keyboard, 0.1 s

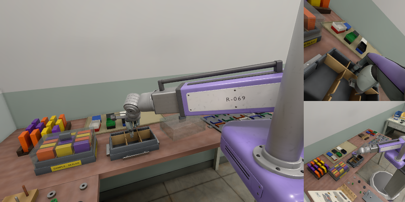R -127 392 636, 1 100 0, -29 1 96, 11, tips 15 34 122, 24 61 123, 6 59 123, -8 29 69, -18 31 61. Base. Camera 441, -2 33 95, 100 5 0

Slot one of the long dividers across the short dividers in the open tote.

> z2 ring 0 1 1
